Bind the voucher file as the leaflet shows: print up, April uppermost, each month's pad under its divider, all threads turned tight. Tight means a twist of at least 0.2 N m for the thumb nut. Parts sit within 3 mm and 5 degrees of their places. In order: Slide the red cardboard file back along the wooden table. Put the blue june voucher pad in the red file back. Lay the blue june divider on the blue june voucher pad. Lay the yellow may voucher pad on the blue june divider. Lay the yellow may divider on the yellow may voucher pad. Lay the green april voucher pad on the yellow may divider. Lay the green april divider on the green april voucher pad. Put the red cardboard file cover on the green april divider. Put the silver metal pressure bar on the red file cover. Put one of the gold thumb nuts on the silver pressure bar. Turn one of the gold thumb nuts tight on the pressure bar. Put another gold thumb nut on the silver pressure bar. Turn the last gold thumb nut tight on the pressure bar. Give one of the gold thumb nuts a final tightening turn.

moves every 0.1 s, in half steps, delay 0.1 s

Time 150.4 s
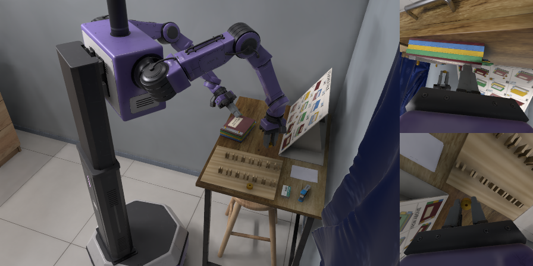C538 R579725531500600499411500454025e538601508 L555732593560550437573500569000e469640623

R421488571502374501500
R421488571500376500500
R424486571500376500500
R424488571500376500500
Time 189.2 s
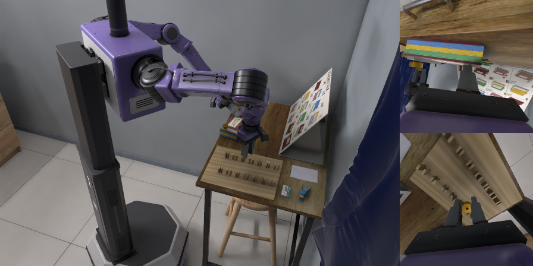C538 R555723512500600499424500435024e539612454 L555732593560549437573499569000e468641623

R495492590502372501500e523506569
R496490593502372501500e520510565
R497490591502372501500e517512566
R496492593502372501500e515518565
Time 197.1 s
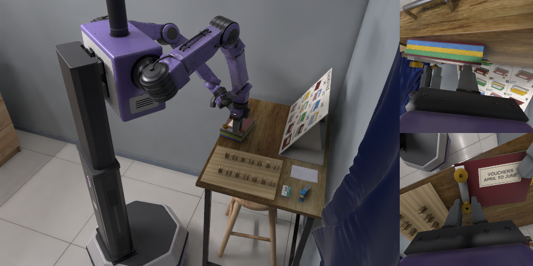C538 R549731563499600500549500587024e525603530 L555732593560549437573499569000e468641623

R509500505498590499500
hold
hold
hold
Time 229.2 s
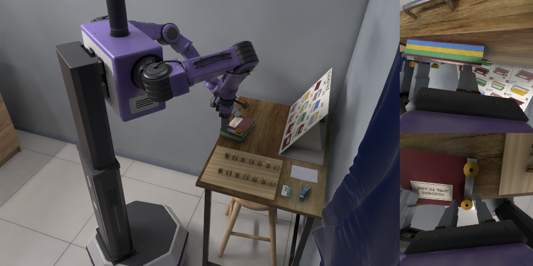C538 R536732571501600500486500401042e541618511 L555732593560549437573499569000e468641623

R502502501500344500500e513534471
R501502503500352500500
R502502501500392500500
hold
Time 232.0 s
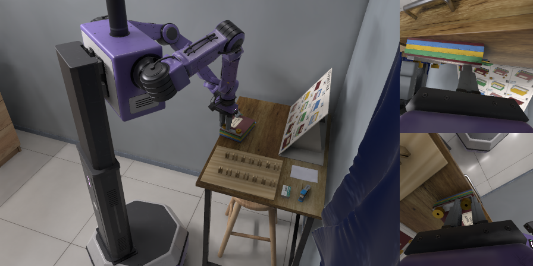C538 R536732571500600499423500563024e529607527 L555732593561548437573499569000e468641623

hold
hold
R501502498500530500500
R501502498500564500500
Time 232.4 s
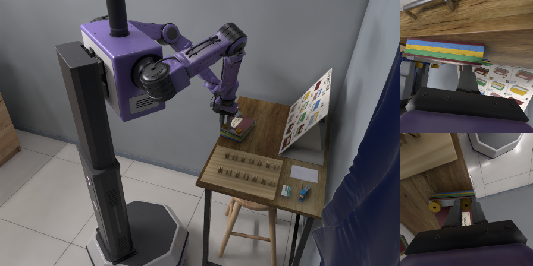C538 R536732571500600500410500543024e531607525 L555732593561548437573499569000e468641623

R502502501500592500500 L498512499
R502502501500600500500
R502502501500586500500
R502502501500568500500
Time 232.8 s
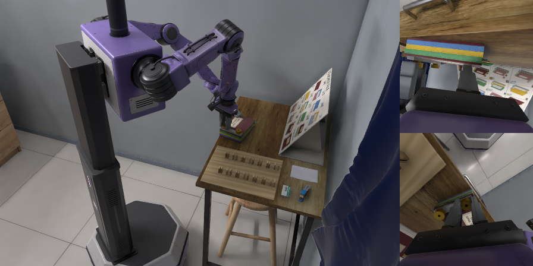C538 R536732571500600500429500570024e528606528 L555732593561548437573499569000e468641623

R504500502500546500500
R504500502500530500500
hold
R503500499500508500500
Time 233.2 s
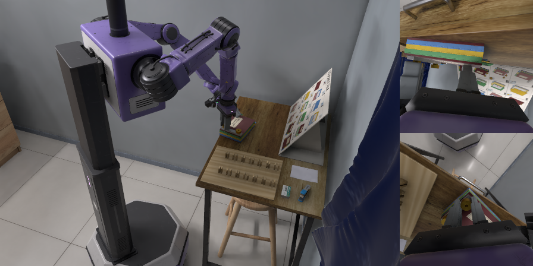C538 R536732571500600500459500591025e525604531 L555732593560549437573499569000e468641623

hold
hold
R502494501500502500525 L498506499
R501484498 L496494498
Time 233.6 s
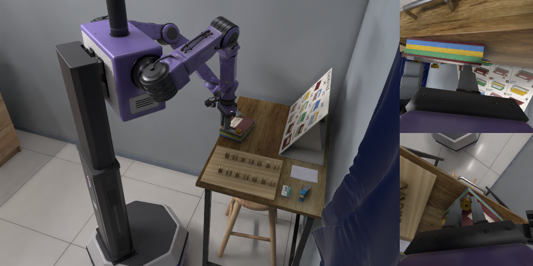C538 R536732571500600500462500593025e524604531 L555732593560549437573499569000e468641623

R497446494 L489458499
R490412485 L480418499
R472394463e482400452 L454394498
R455398440 L425394492
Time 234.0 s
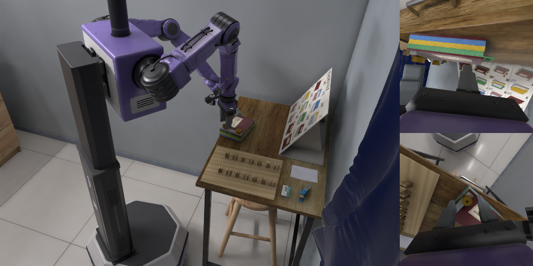C538 R536726570500600501463499593050e523598529 L554728593560550437572500569000e468634626

R445412425 L408408490e452384552
R445426424 L406422489e445402548
R451440431 L415438489
R459452440 L428450491
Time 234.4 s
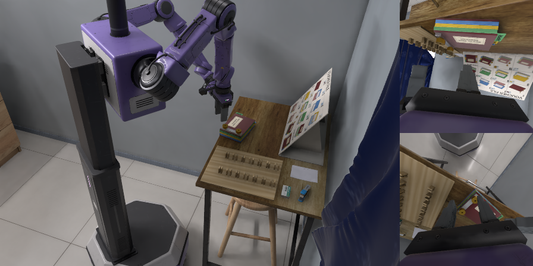C538 R528710560500600501463499593050e518582520 L541712592560550438572499569000e461616634

R468464454 L445460493
R476474465 L460470495
R484484478 L475482496
hold
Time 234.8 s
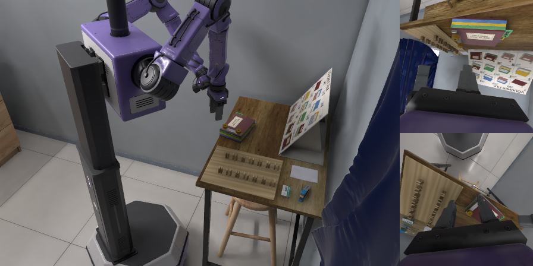C538 R523703552500600501463499593050e514573515 L531705591560550438572499569000e454607639

hold
hold
hold
R500500500
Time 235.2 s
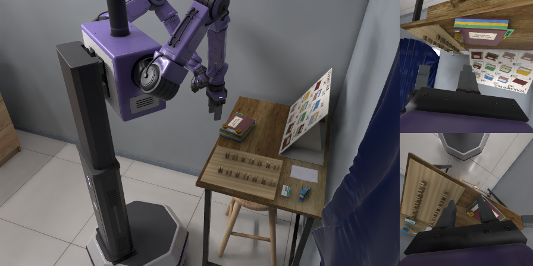C538 R522702550500600500463500593050e513572514 L530704591560550437573500569000e453606640

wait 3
R498498499 L500500500500500500530
hold
hold
R500500500
hold
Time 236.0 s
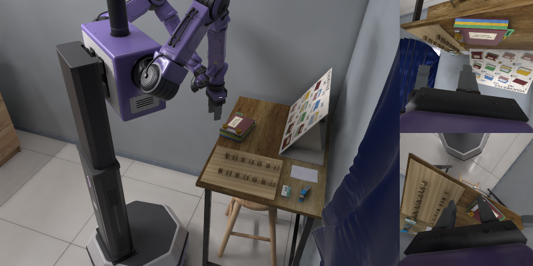C538 R522702550500600500463500593050e513572513 L530704591560550437573500569000e453606640

hold
hold
hold
hold
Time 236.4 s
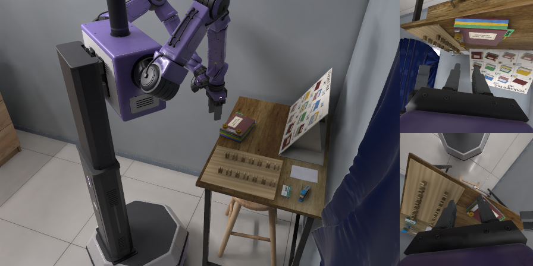C538 R522702550500600500463500593050e513572513 L530704591560550437573500569030e453606640

hold
hold
hold
hold
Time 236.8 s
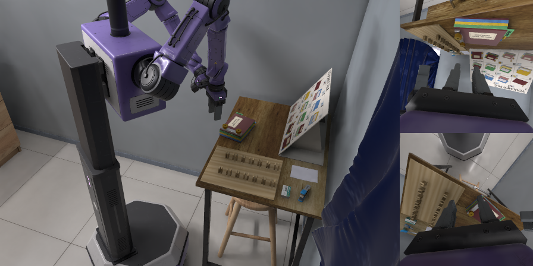C538 R522702550500600500463500593050e513572513 L530704591560550437573500569030e453606640

done
